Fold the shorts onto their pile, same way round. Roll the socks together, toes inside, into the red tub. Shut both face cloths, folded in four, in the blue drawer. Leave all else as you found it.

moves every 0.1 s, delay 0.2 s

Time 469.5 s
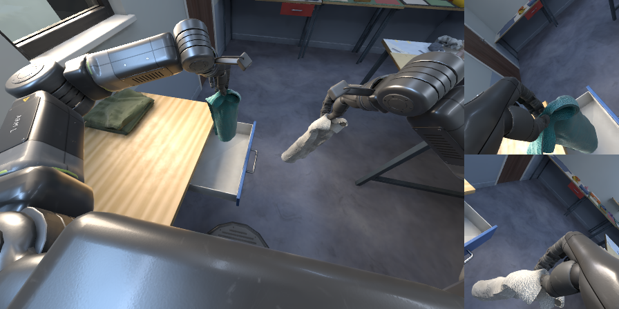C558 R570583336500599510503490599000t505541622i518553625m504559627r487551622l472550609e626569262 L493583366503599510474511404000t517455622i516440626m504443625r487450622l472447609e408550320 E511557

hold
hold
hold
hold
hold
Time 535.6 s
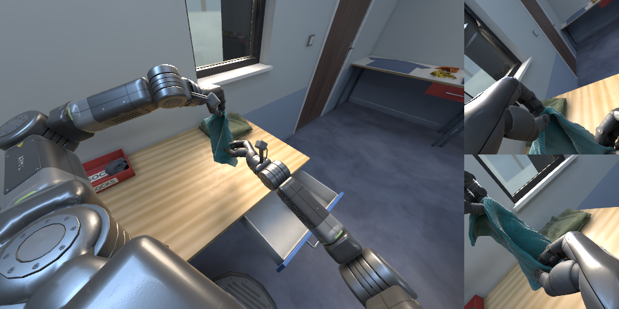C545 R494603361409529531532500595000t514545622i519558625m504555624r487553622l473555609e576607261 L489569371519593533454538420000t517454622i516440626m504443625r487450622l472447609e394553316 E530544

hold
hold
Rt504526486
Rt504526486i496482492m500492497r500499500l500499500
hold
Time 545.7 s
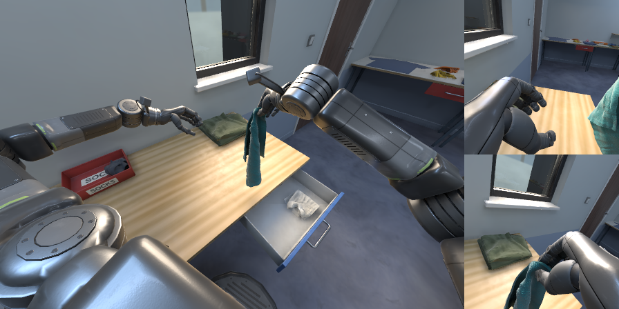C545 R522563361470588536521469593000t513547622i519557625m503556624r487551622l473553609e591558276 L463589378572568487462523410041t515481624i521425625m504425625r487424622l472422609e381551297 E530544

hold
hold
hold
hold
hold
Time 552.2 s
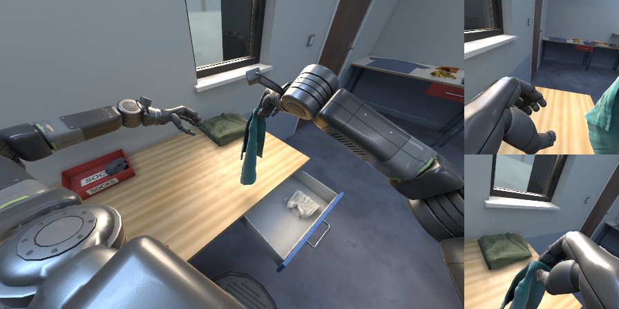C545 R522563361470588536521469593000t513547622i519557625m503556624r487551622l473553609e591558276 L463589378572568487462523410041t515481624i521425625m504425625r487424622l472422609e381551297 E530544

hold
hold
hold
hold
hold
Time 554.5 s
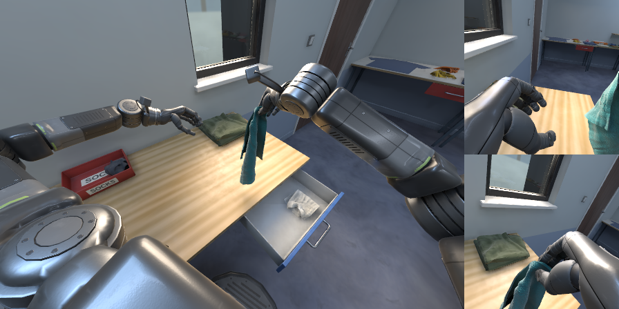C545 R523563363472588538525469592000t513547622i519557625m503556624r487551622l473553609e590558277 L463589378572568487462523410041t515481624i521425625m504425625r487424622l472422609e381551297 E530544

R506498511501509500500e492487504
R506498511500509500500e489488505
R506497511500509500500e488488505
R506498511500509500500e489487504
R507499511500509500500e489487504
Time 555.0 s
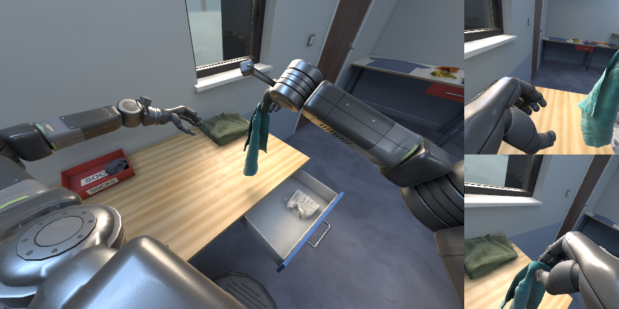C545 R526562369478588542539469587000t513547622i519557625m503556624r487551622l473553609e586553279 L463589378572568487462523410041t515481624i521425625m504425625r487424622l472422609e381551297 E530544

R506498511500509500500e487488504
R506498511500509500500e485488505
R506497511501509500500e484488505
R506499511501509500500e483489505
R506498511501510500500e481490505
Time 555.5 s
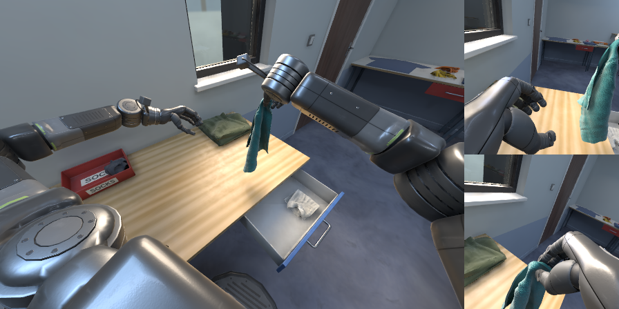C545 R529562376485588544552469579000t513547622i519557625m503556625r487551622l473553609e580546281 L463589378572568487462523410041t515481624i521425625m504425625r487424622l472422609e381551297 E530544

R506498511500509500500m502492496e481490504
R506498511500509500500e479489504
R506497510500509500500e478491504
R503498506e484497503
Re492497501
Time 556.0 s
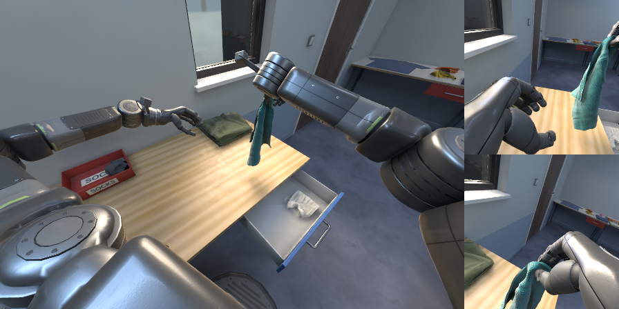C545 R532562382492588547565469570000t513547622i519557625m504556625r487551622l473553609e572542283 L463590378572568487462523410041t515481624i521425625m504425625r487424622l472422609e381552297 E530544

hold
hold
hold
R501499498
hold
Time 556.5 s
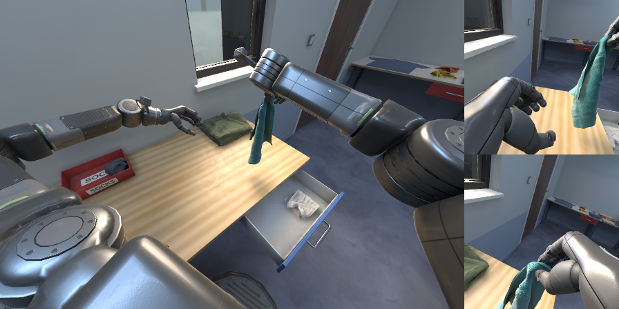C545 R533561384494588547568469567000t513547622i519557625m504556625r487551622l473553609e569539283 L464589378572568487462523410041t515481624i521425625m504425625r487424622l472422609e381551297 E530544

hold
L502499498500501501500
L505501496499502501500
L509502494498502502500
L513504493497503503500
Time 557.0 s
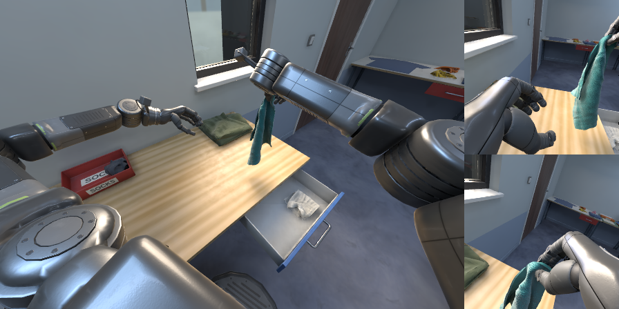C545 R533562384494588547568469567000t513547622i519557625m504556625r487551622l473553609e569540283 L464589378572568486461523411041t515481624i521425625m504425625r487424622l472422609e382552297 E530544

L516506491496504504500
L519508489495505505500
L521510487495505506500
L522511487495505507500
L523513486494505509500
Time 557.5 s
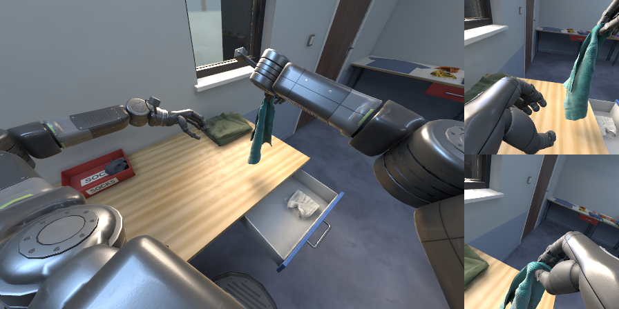C545 R533562384494588547568469567000t513547622i519557625m504556625r487551622l473553609e569540283 L471593374566571477454514412041t515481624i521425625m504425625r487424622l472422609e384553301 E530544

L524514486494504510500
L524515486495503510500
L524516487496501510500
L524516489497499511500e513512515
L524515492498497511500e515516516
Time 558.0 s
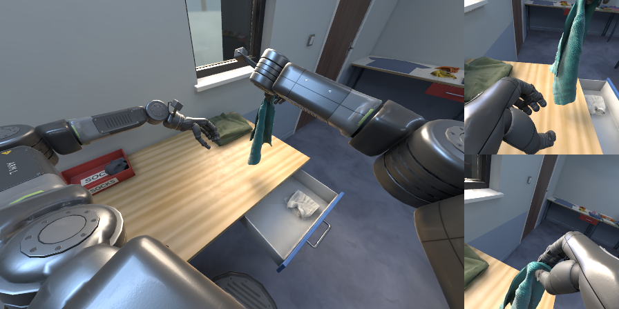C545 R533562384494588547568469567000t513547622i519557625m504556625r487551622l473553609e569540283 L482601367552578465447497415041t515481624i521425625m504425625r487424622l472422609e389556309 E530544

L523514495499495510500e515518515
L523511498501492508500e515519513
L523509501503489506500e515520512
L523504505504486504500e514521510
L523500508506484501500e517522510
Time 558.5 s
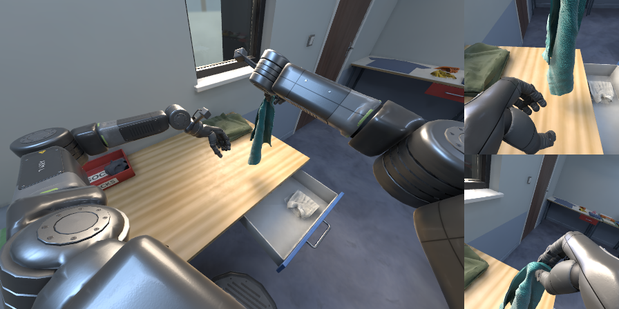C545 R533562384494588547568469567000t513547622i519557625m504556625r487551622l473553609e568540283 L492609365542584466454487412041t515481624i521425625m504425625r487424622l472422609e395564316 E530544

L521498510507482498500e515525506
L516499510506479495500e513524503
L511500510506477493500e510523500
L508499510507477491500e509522498
L506496509507477488500e506522495
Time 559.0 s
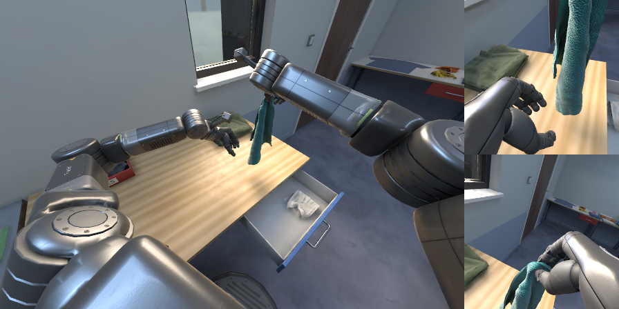C545 R533562384494588547568469567000t513547622i519557625m504556625r487551622l473553609e568540283 L503610370548586487482495402041t515481624i521425625m504425625r487424622l472422609e403576320 E530544

L504492509507478486500e506522494
L502488508508478484500e506522493
L501485507508479483500e505520493
L498482505508481481500
L496481503508483481500
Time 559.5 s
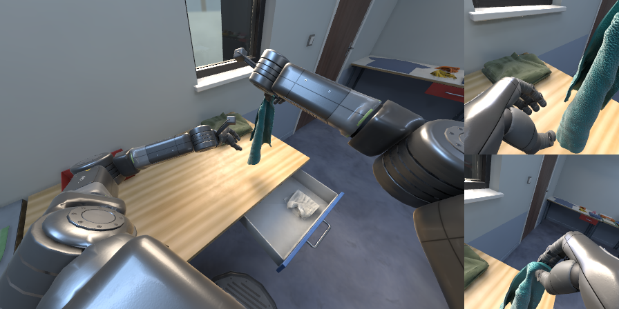C545 R533562384494588547568469567000t513547622i519557625m504556625r487551622l473553609e568540283 L506607377566571523526507404041t515481624i521425625m504425625r487424622l472422609e407589317 E530544

L494482501508484482500
L493486498507487483500e501513491
L492492496506490485500e497508491
L493497493504492488500e495505491
L495500491503494490500e496504492
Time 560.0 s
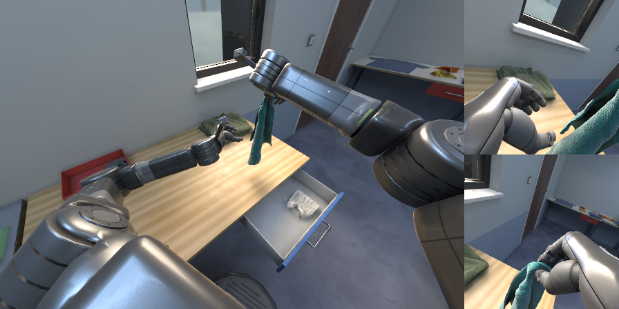C545 R533562384494588547568469567000t513547622i519557625m504556625r487551622l473553609e568540283 L503598380575544550553505415041t515481624i521425625m504425625r487424622l472422609e408596312 E530544

L496501491502496492500e495503493
L497502492501498494500e495502494
L498501494501499497500e496500496
L499500496501499498500e497499498
Le498499499
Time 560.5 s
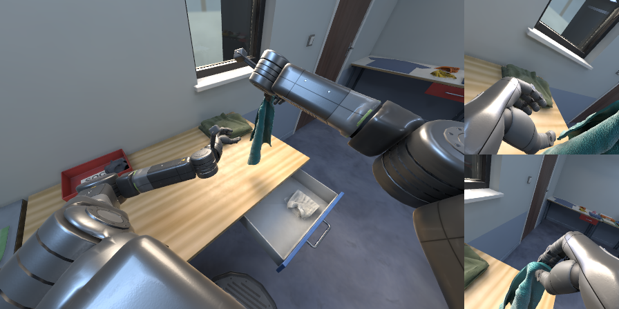C545 R533562384494588547568469567000t513547622i519557625m504556625r487551622l473553609e568540283 L501598377576531557560500420041t515481624i521425625m504425625r487424622l472422609e406598309 E530544

hold
hold
L509503504500502500500t500496500i500504500m500503500r500504500l500504500
L516507509500503500500t500494500i500505500m500505500r500506500l500505500
L520509512500503501500i500505500m500505500l500505500
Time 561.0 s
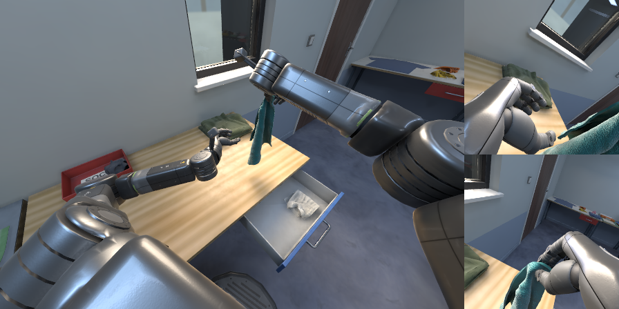C545 R533562384494588547568469567000t513547622i519557625m504556625r487551622l473553609e568540283 L501599376576529558561500421041t515481624i521425625m504425625r487424622l472422609e406598309 E530544

L518508512500503501500i500502500m500501500l500503500
L517508511500503500500t501489498i500506499m500503499
R500498498 L516507510500503500500t500498500i500502500m500501500
L515506509500503500500t500492498i500505499m500503499
L513504508500503500500t499505501i500498501m500500501
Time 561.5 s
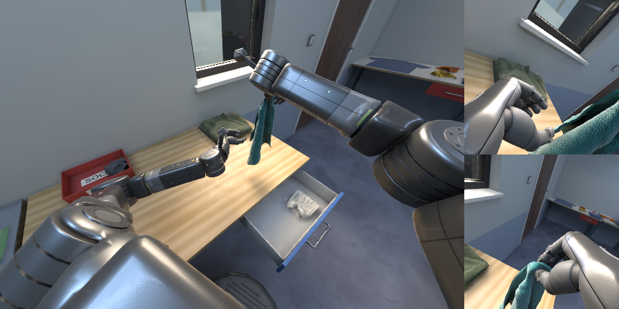C545 R533562384494588547568469567000t513547622i519557625m504556625r487551622l473553609e568540283 L509603382579529554557500418029t515474624i521431625m504429625r487430622l472428609e413603311 E530544

L512504507i500498500e508500506
L511503506
L511503506
L511503506
L510503505
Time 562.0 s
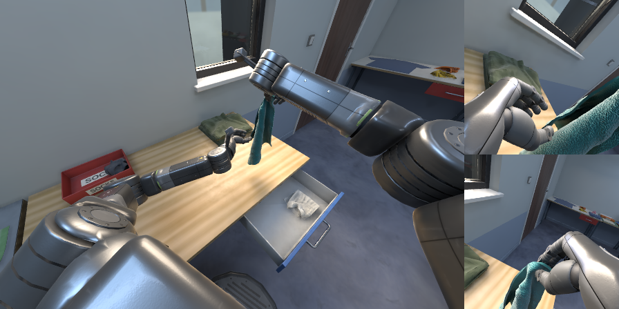C545 R533562384494588547568469567000t513547622i519557625m504556625r487551622l473553609e568540283 L516606387581530551553500415028t515474624i521432625m504431626r487430622l472428609e419605313 E530544

L509502504
L508501504
L508501504
L507501503
L506500502
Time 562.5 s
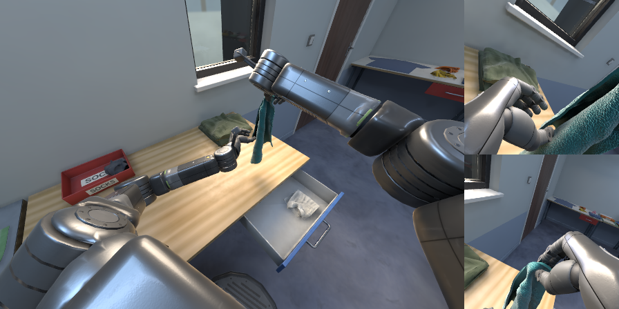C545 R533562384494588547568469567000t513547622i519557625m504556625r487551622l473553609e568540283 L521608390581530551553500415029t515475624i521431625m504431626r487430622l472428609e425607315 E530544

hold
hold
hold
hold
hold
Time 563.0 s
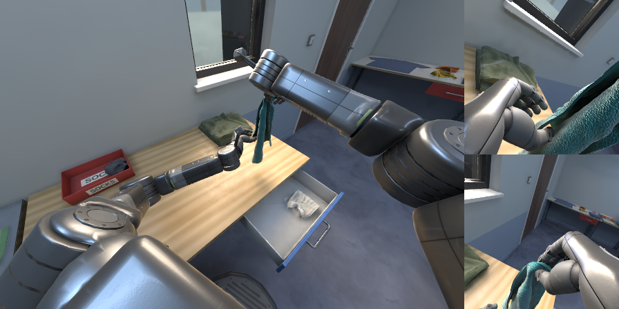C545 R533562384494588547568469567000t513547622i519557625m504556625r487551622l473553609e568540283 L523609392581530551553500415029t515475624i521431625m504431626r487430622l472428609e427608315 E530544

hold
L500498499
hold
hold
hold
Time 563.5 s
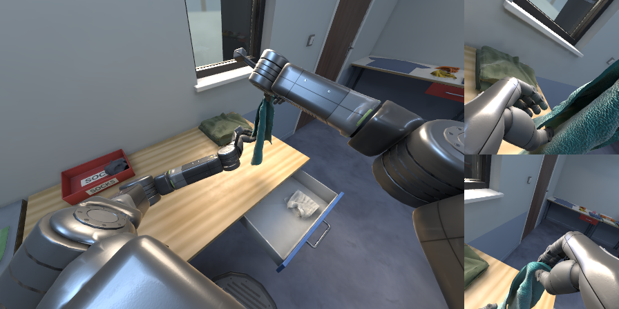C545 R533562384494588547568469567000t513547622i519557625m504556625r487551622l473553609e568540283 L523609392581530551553500415029t515475624i521431625m504431626r487430622l472428609e427608315 E530544

hold
hold
hold
hold
hold
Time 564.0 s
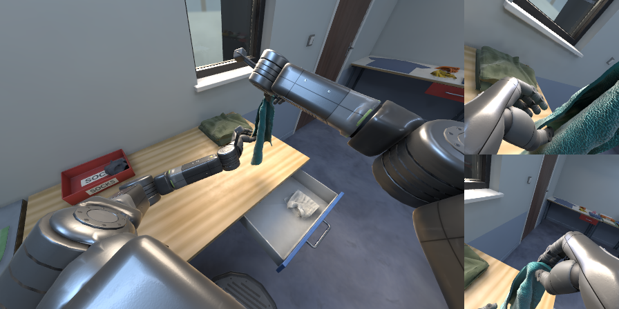C545 R533562384494588547568469567000t513547622i519557625m504556625r487551622l473553609e568540283 L523609392581530551553500415029t515475624i521431625m504431626r487430622l472428609e427608315 E530544

hold
hold
hold
hold
hold
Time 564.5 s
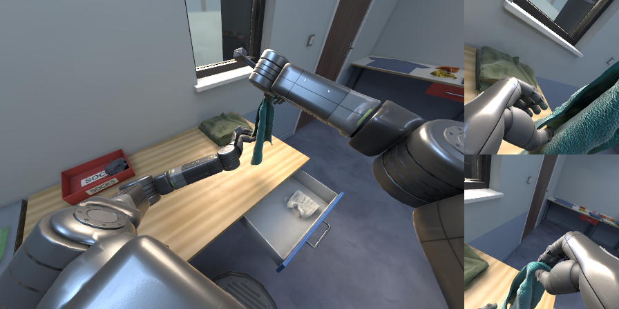C545 R533562384494588547568469567000t513547622i519557625m504556625r487551622l473553609e568540283 L523609392581530551553500415029t515475624i521431625m504431626r487430622l472428609e427608315 E530544

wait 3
L501499497t500498500i500503500m500503499r500503500l500503500
Lt501493499i500502500r500506500l500506500
L502498496t500497500i500501500r500503500l500502500
L502498496t500495500i500504500m500505500r500506500l500505500
Ll500505500
L501499497t500496500i500504500m500504500
Lt500496500i500504500m500505500r500505499l501505500
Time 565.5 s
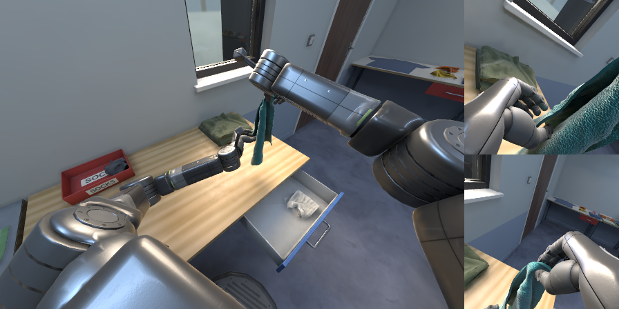C545 R533562384494588547568469567000t513547622i519557625m504556625r487551622l473553609e568540283 L523609391581530551553500415022t515471624i521434625m504434625r487435622l472432609e428608315 E530544

L501499498t500496500i500504500
Li500504500m500504500
Lt501493498i500503499r500503500l500504500
Lt502481493i499509497m500505498r500504500l500504500
Lt503475489i499513495m500507497
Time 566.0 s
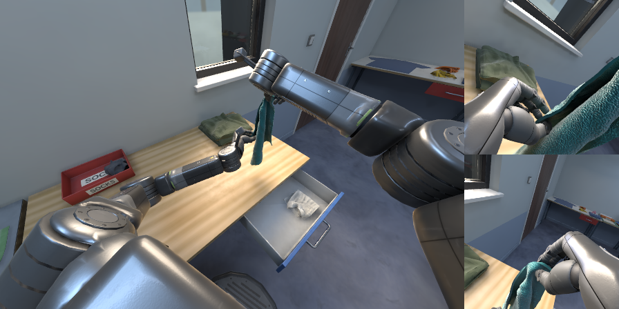C545 R533562384494588547568469567000t513547622i519557625m504556625r487551622l473553609e568540283 L524609390581530551553500415009t515465624i521441625m504441625r487442621l473440609e428608315 E530544

Lt503477489i499512495l500502500
L501498498t503475487i499515494m500506497
Lt504474486i499516493m501506497r500501500
Lm501507497l500501500
Lt504474486i500517493r500501500
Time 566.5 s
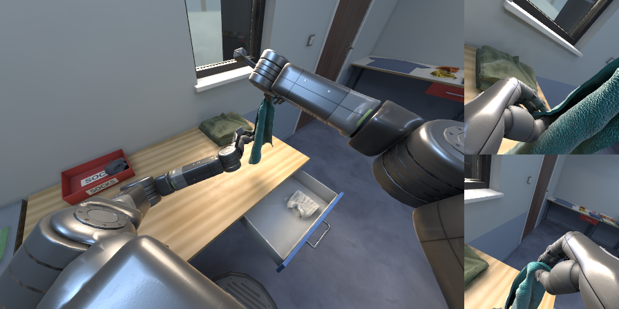C545 R533562384494588547568469567000t513547622i519557625m504556625r487551622l473553609e568540283 L524609390581530551553500415000t515456622i520443624m504445624r487446621l473444609e428608315 E530544

Ll500501500
Lr500501500
Lt503474486i497517493m500507497l500501500
hold
hold
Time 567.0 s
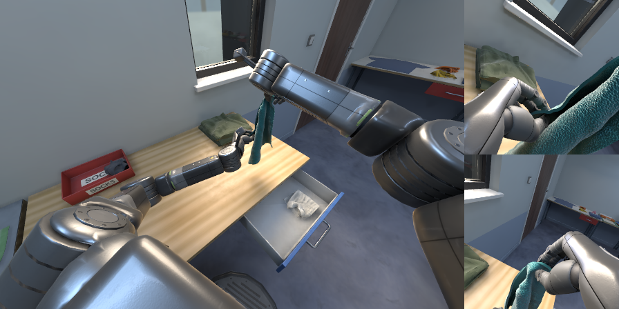C545 R533562384494588547568469567000t513547622i519557625m504556625r487551622l473553609e568540283 L524609390581530551553500415000t517456622i523443625m504445624r487447621l473445609e428608315 E530544

Lt504474486i499518493m500507497r500501500
hold
Ll500501500
Li498518492m501508496
R500500495 L496496501501503503500t504473485r500501500
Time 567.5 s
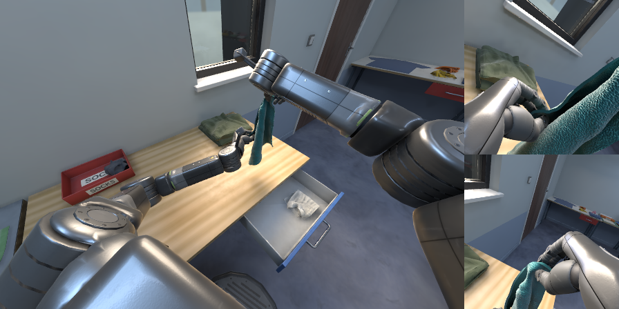C545 R533562384494588547568469567000t513547622i519557625m504556625r487551622l473553609e568540283 L524609390581530551553500415000t515456622i522443625m503446624r487448621l473446609e428608315 E530544

R500502491499499500500 L489491504502507508500
R500504488499498499500e509496497 L483487507503510512500
R499504487499498499500e510495496 L481486506503511513500m501507497
R499505486498498499500e508495497 L482486505503511513500
R499505486498497499500 L482486504503511513500
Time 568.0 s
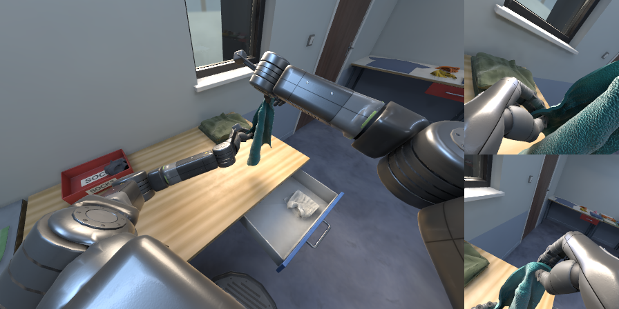C545 R532563382494589546567469568000t513547622i519557625m504556625r487551622l473553609e570539282 L520606392582536545546506412000t514456622i519443625m503446624r487449621l473447609e422602317 E530544

R499506487498497499500 L482487503503511513500i501519492
R499506487498498499500 L482488502503511513500
R498507487498498499500 L483488500503511513500
R497507486499497499500 L483488499503510513500m501508496
R498508486499497500500 L484488498503510513500
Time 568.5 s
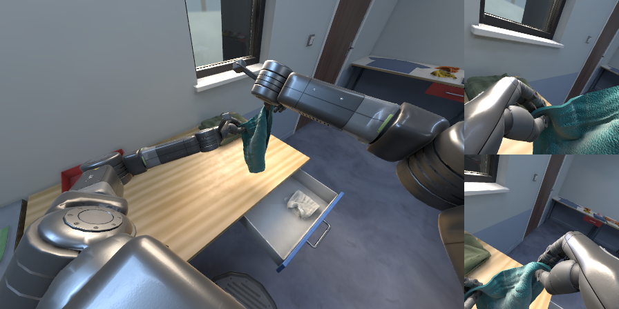C545 R531566376494590543563470572000t513547622i519557625m504556625r487551622l473553609e575538281 L510601394579553532525520405000t516456622i522443625m504446624r487449621l473447609e409586320 E530544

R498508486498498500500 L485489496503511513500
R498508486498498499500 L486490494503511513500
R496508486498497499500 L486490492503511513500
R496508486498497499500 L487490491502511513500
R496508486497496498500e504499498 L488490490502510513500
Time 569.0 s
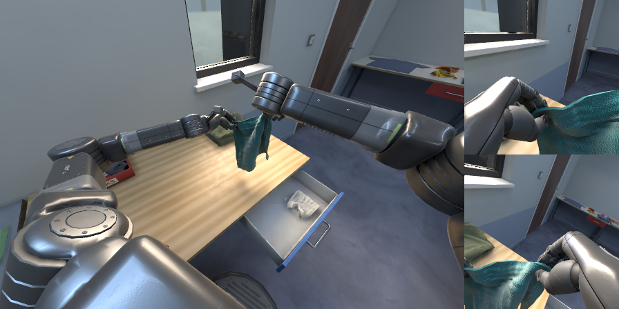C545 R530571369493591540559471575000t513547622i519557625m504556625r487551622l473553609e580540280 L502597393570569521502528404000t517456622i523443625m505446624r487449621l473447609e401572319 E530544

R496509486497495498500 L488491488503510513500
R496510486497494498500 L487492487503511512500
R496511485496494498500 L486492487503511512500
R495511485496495498500 L486492486503510512500
R495512485497495498500 L485492485503510513500
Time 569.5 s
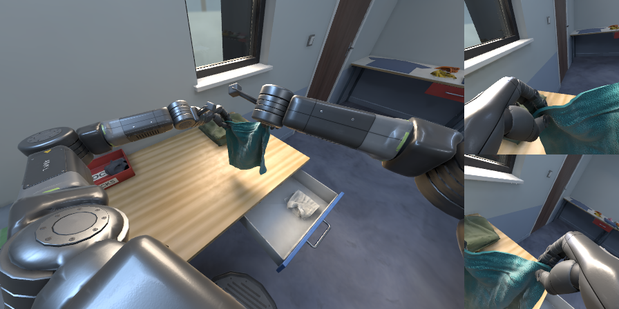C545 R528576363493593536552473581000t513547622i519557625m504556625r487551622l473553609e583541279 L494593388556582513478530407000t517456622i523443625m505446624r487449621l473447609e396563316 E530544

R494512485497495498500 L485493485503511513500
R494512485497494498500e502509500 L484493485503511513500
R494513484496494498500 L484494484502510512500
R494513484496495498500 L483493484502510512500
R493514484497495498500 L483494483503510513500
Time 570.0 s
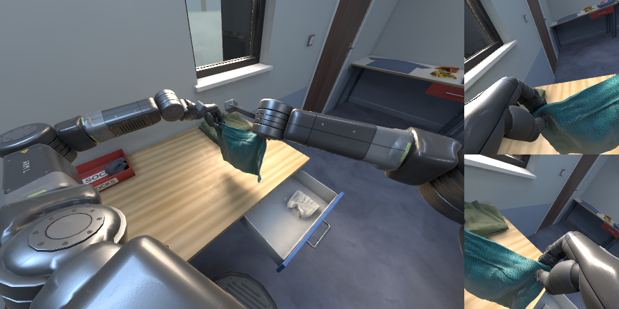C545 R525583356494595529543476587000t514547622i519557625m504556625r487551622l473553609e586544278 L486591381538592509455527415000t517455622i523443625m505446624r487449621l473447609e391558312 E530544

R495510488498496498500 L487495487502508510500
L494497492
R500500498
hold
hold
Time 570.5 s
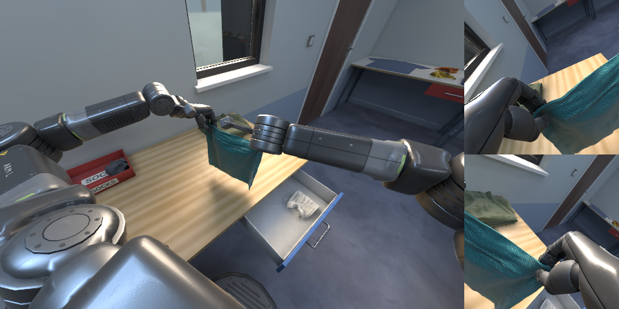C545 R522590350495597525536479591000t514547622i519557625m504556625r487551622l473553609e587547278 L478590375523597507440520423000t517455622i523443625m505446624r487449621l473447609e388555308 E530544

hold
hold
hold
E497503
E492507
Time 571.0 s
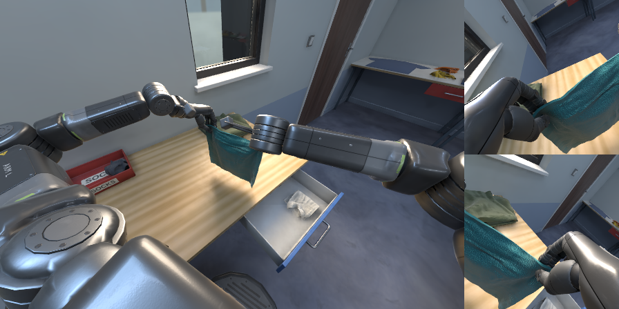C545 R522590350495597524536479591000t514547622i519557625m504556625r487551622l473553609e587547278 L478590375523597507440520423000t517455622i523443625m505446624r487449621l473447609e388555308 E530544

E491507
hold
hold
hold
hold
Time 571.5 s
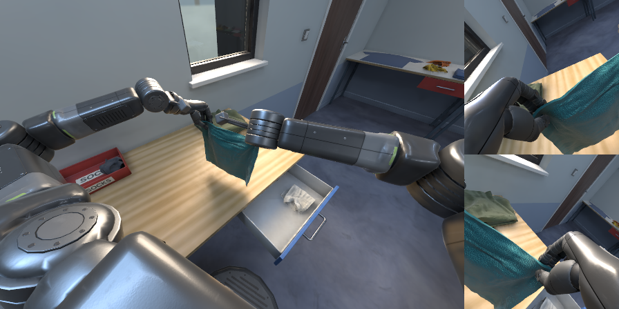C546 R518589351494597524534479592000t514547622i519557625m504556625r487551622l473553609e585547281 L474589374523597508442520421000t517455622i523443625m505446624r487449621l473447609e386555305 E528545

hold
hold
hold
hold
hold
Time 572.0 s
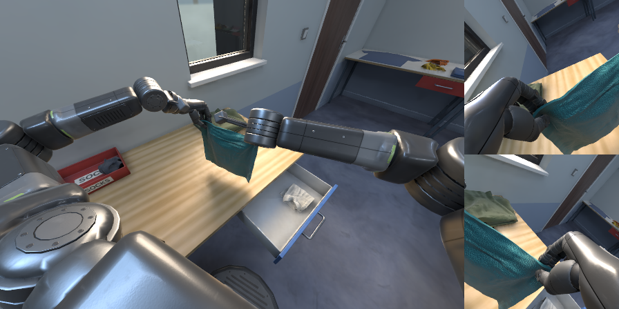C546 R518589351494597524533479592000t514547622i519557625m504556625r487551622l473553609e585547281 L473589374523597508442520421000t517455622i523443625m505446624r487449621l473447609e386555305 E528545

hold
hold
R501506499 L501505500
R502513500 L501512501
R503516501 L501517502
